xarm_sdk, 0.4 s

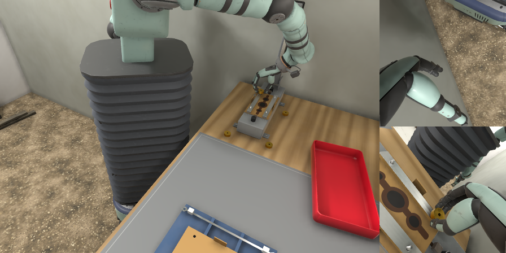R 452 -97 839, -1 0 -100, -88 48 1, 17, tips 13 25 104, 20 54 105, 5 54 105. L -102 383 500, -68 30 -67, -70 0 71, 81, tips 13 10 103, 18 -89 104, 3 -89 105. Base. Camera -2 -906 1366, 15 75 -64, 98 -17 3
right.set_servo_cartesian([451.7, -97.1, 839.2, 179.7, -0.1, -118.9])
right.set_gripper_position(179)
right.move_thumb(12.7, 24.6, 103.8)
right.move_index(19.6, 54.3, 104.8)
right.move_middle(5.4, 54.1, 104.6)
left.set_servo_cartesian([-102.2, 383.2, 500.2, 133.0, 12.3, -102.5])
left.set_gripper_position(850)
left.move_thumb(12.7, 10.3, 103.3)
left.move_index(17.8, -89.0, 104.3)
left.move_middle(3.4, -89.5, 105.3)
base.move(0.0, 0.0, 0.0)

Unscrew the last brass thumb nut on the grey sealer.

right.set_servo_cartesian([451.0, -96.9, 839.7, 179.7, -0.2, -126.0])
right.set_gripper_position(185)
right.move_thumb(12.6, 23.1, 103.8)
right.move_index(19.7, 55.3, 104.7)
right.move_middle(5.4, 55.2, 104.4)
left.set_servo_cartesian([-102.1, 383.5, 499.9, 133.0, 12.3, -102.5])
base.move(0.1, 0.0, 0.0)
